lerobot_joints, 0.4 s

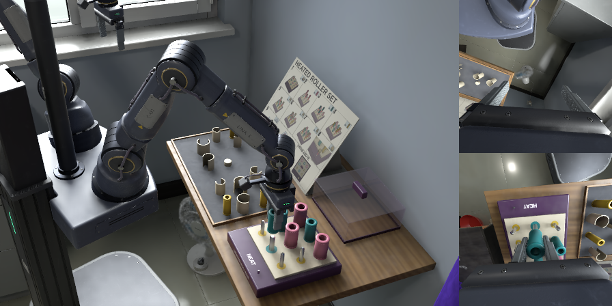R joints 39 16 -14 100 -11 48 -28, 298 -537 155, 0 0 -100, 31 95 0, 30. L joints -32 -15 -16 111 -23 90 19, 282 256 370, 0 0 -100, 0 100 0, 110. Torso joints 531. Base. Camera -458 -1268 1161, 51 62 -60, 78 -62 2
{"right_j1.pos": 39.4, "right_j2.pos": 16.3, "right_j3.pos": -13.8, "right_j4.pos": 100.2, "right_j5.pos": -10.7, "right_j6.pos": 48.3, "right_j7.pos": -28.2, "right_grip.pos": 27, "left_j1.pos": -32.4, "left_j2.pos": -15.1, "left_j3.pos": -15.5, "left_j4.pos": 110.8, "left_j5.pos": -23.1, "left_j6.pos": 90.2, "left_j7.pos": 18.8, "left_grip.pos": 100, "t1.pos": 531.1, "forward.pos": 0.0, "left.pos": 0.0, "turn_left.pos": 0.0}

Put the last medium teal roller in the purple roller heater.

{"right_j1.pos": 40.7, "right_j2.pos": 20.3, "right_j3.pos": -13.9, "right_j4.pos": 101.2, "right_j5.pos": -10.0, "right_j6.pos": 43.2, "right_j7.pos": -28.8, "right_grip.pos": 18, "left_j1.pos": -32.4, "left_j2.pos": -15.1, "left_j3.pos": -15.5, "left_j4.pos": 110.8, "left_j5.pos": -23.1, "left_j6.pos": 90.2, "left_j7.pos": 18.8, "left_grip.pos": 100, "t1.pos": 531.1, "forward.pos": 0.0, "left.pos": 0.3, "turn_left.pos": 0.0}
